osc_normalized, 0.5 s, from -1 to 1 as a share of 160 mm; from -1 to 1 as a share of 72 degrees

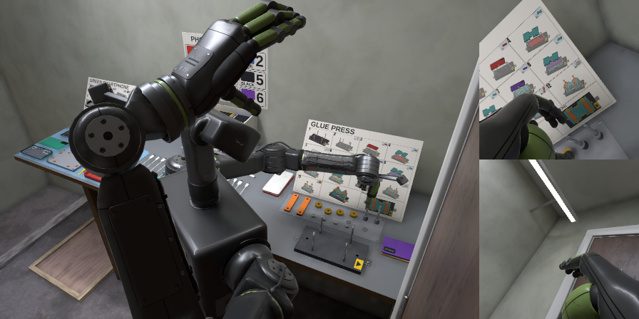R 57 -200 770, 91 15 -39, 39 4 92, 96, tips 15 -12 123, 21 106 124, 4 106 125, -13 107 122, -28 104 102. L 645 49 106, 1 0 -100, -85 -53 -1, 43, tips 15 -17 124, 24 -73 126, 6 -76 125, -10 -40 66, -21 -39 60. Base. Camera -182 -570 920, 38 74 -55, 87 -48 -4

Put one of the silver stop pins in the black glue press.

[0.000, 0.000, 0.000, 0.000, 0.000, 0.000, -1.00, 0.000, 0.000, 0.000, 0.000, 0.000, 0.000, 0.000, 0.000, 0.000, 0.000, 0.000, 0.000, 0.000, 0.000, 0.000, 0.002, 0.006, -0.069, 0.000, 0.000, 0.000, 0.47, 0.000, -0.033, -0.006, 0.000, 0.022, -0.006, 0.000, 0.023, -0.006, 0.000, 0.000, 0.000, 0.000, 0.000, 0.000, 0.000, 0.000, 0.000]
